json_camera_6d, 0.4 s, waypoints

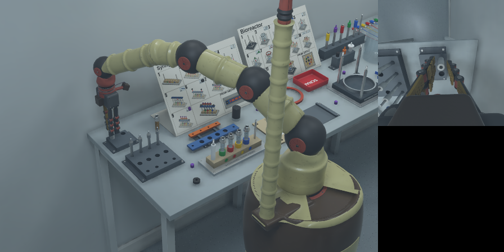R -309 7 2331, 1 80 59, -59 -47 65, 30. Base. Camera 1460, -1 -81 -59
{"arm": {"position": [-0.309, 0.007, 2.331], "rotation": [-0.806, 0.359, -0.471, -0.592, -0.473, 0.652], "gripper": 0.030}, "base": [0.000, 0.000, 0.000]}

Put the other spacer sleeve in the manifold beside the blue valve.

{"arm": {"position": [-0.308, 0.007, 2.332], "rotation": [-0.806, 0.358, -0.472, -0.592, -0.471, 0.654], "gripper": 0.000}, "base": [0.000, 0.001, 0.000]}
